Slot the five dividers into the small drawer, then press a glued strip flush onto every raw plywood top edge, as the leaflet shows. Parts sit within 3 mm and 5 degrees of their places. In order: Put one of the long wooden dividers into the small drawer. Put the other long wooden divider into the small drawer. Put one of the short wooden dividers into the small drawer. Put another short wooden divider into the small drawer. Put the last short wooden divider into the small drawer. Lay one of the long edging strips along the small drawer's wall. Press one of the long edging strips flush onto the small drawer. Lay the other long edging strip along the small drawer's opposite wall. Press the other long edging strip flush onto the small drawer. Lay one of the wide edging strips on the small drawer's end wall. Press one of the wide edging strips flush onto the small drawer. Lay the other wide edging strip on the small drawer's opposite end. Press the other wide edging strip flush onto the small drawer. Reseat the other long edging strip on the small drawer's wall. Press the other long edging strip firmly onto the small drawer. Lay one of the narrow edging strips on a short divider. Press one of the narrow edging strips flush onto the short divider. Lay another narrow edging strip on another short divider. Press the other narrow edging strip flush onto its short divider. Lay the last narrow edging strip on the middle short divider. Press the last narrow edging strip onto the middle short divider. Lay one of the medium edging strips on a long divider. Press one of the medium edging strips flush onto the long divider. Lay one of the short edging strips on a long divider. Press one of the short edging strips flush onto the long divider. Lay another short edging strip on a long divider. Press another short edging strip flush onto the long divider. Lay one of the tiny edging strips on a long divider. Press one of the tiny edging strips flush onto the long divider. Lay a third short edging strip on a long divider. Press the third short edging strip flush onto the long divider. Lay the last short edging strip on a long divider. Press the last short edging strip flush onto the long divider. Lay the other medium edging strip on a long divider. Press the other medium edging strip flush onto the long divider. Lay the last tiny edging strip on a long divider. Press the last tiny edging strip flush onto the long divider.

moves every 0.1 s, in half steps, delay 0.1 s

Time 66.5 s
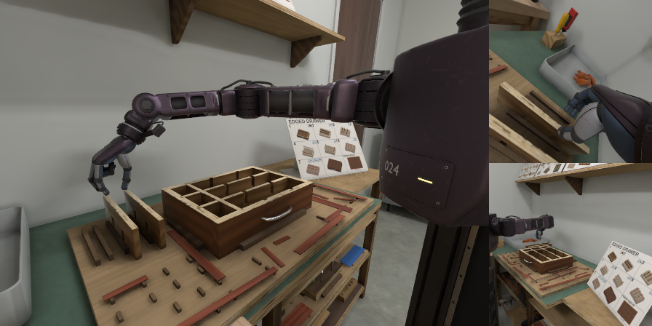C514 R426546373500600500426500433025t513520605i520558606m505558606r491534555l482533550e505497409

B500500471
B500500454
B500500447
B500500452
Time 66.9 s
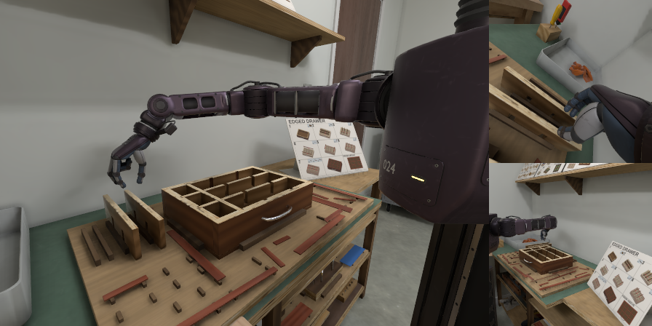C514 R432546391500600500419500442025t513520605i520558606m505558606r491534555l482533550e514497418

R502498496 B500500466
hold
hold
hold
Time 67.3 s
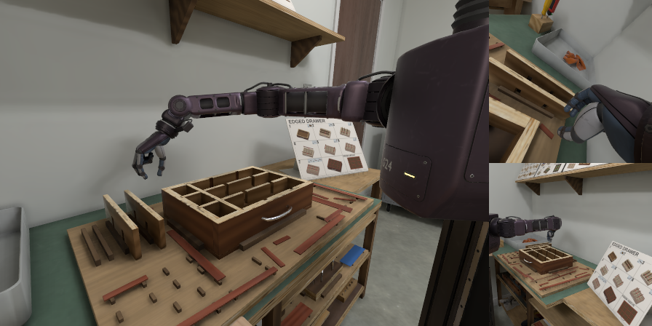C514 R436546400500600500416500447025t513520605i520558606m505558606r491534555l482533550e520497422

hold
hold
R498502480500496500500
R490506455500492500500
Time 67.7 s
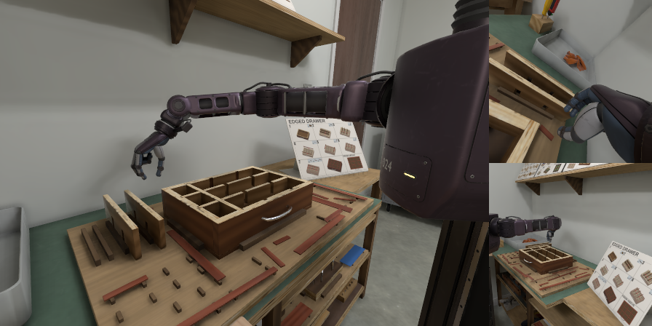C514 R436546399500600500416500446025t513520605i520558606m505558606r491534555l482533550e519497422

R482512422500488500500
R475516403501484502500
R473518394501482502500
R476518397501482502500e458508434
